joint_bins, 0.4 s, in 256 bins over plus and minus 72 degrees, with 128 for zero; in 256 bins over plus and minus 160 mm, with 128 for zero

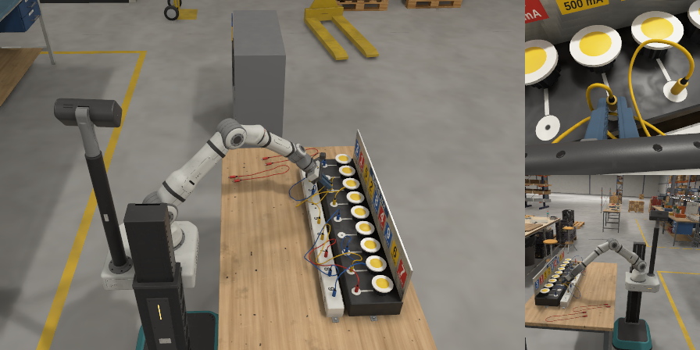R joints 61 47 81 -66 30 93, 333 -710 106, -14 -70 -70, -98 19 0, 11. Torso joints 550. Base. Camera -1344 -327 1480, 79 -4 -62, -4 -100 1

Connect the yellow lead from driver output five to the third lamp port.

128 131 128 124 127 133 0 128 128 128 128
